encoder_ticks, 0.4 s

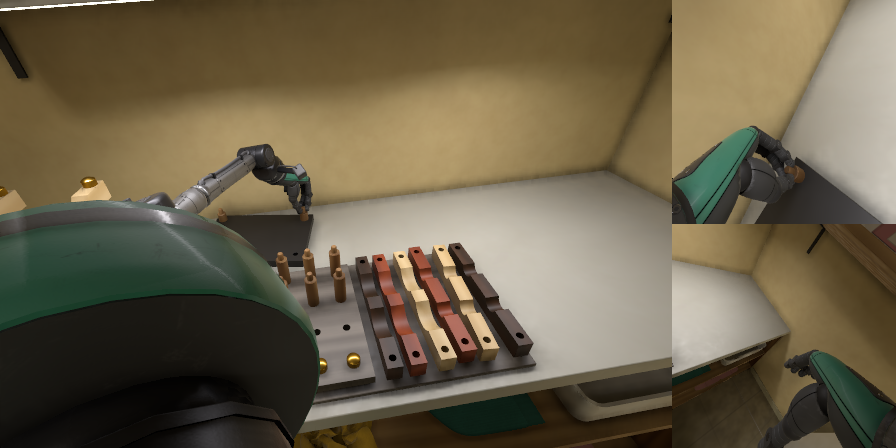R joints 84 35 -51 115 58 -111 61, 465 -92 333, 0 0 -100, 100 0 0, 96, tips 15 -12 123, 21 106 124, 4 106 125, -13 107 122, -28 104 102. L joints 4 71 11 53 80 -49 -18, 406 758 58, 3 1 -100, -90 -43 -4, 0, tips 14 -37 124, 24 -57 126, 6 -46 123, -10 -43 56, -22 -42 51. Torso joints 297. Base. Head 56 33. Camera 83 74 520, 44 69 -57, 82 -57 -6
3008,2446,1467,3360,2711,791,2746,96,15,-12,123,21,106,124,4,106,125,-13,107,122,-28,104,102,2090,2856,2175,2649,2956,1489,1846,0,14,-37,124,24,-57,126,6,-46,123,-10,-43,56,-22,-42,51,297,0,0,2048,2680,2419

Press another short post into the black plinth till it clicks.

3007,2448,1468,3361,2711,792,2745,96,15,-12,123,21,106,124,4,106,125,-13,107,122,-28,104,102,2086,2861,2179,2655,2956,1487,1851,0,16,-52,119,22,-47,123,6,-44,122,-10,-43,56,-22,-42,51,298,0,0,2048,2679,2419
